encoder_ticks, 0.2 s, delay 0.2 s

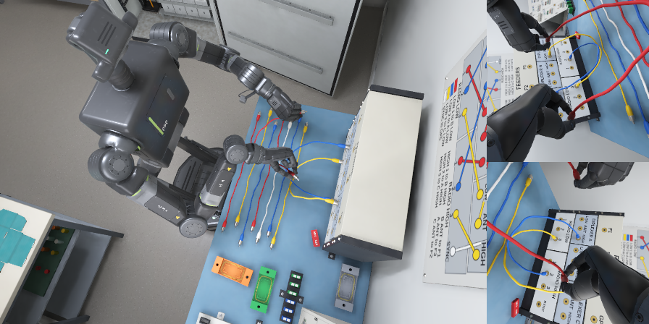R joints 35 13 -47 119 -3 -85 -22, 490 -49 199, 65 -42 -63, 55 84 1, 1, tips 13 36 124, 17 58 126, 7 45 63, -10 43 56, -22 42 51. L joints 15 31 -23 133 15 -74 -36, 457 187 185, 68 38 -63, -49 87 -1, 1, tips 13 -35 125, 17 -58 125, 7 -45 62, -10 -43 56, -22 -42 51. Torso joints 387. Base. Camera 529 -346 1150, -21 29 -93, 95 29 -12
2441,2199,1518,3404,2018,1077,1794,1,13,36,124,17,58,126,7,45,63,-10,43,56,-22,42,51,2222,2402,1789,3562,2217,1211,1637,1,13,-35,125,17,-58,125,7,-45,62,-10,-43,56,-22,-42,51,387,0,0,2048

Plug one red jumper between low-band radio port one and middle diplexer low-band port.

2522,2208,1531,3297,2240,1234,1652,0,16,53,119,19,43,120,7,45,63,-11,43,56,-21,41,51,2291,2481,1781,3440,2484,1363,1464,0,16,-52,119,18,-43,119,7,-45,63,-10,-43,56,-21,-42,51,387,0,0,2048
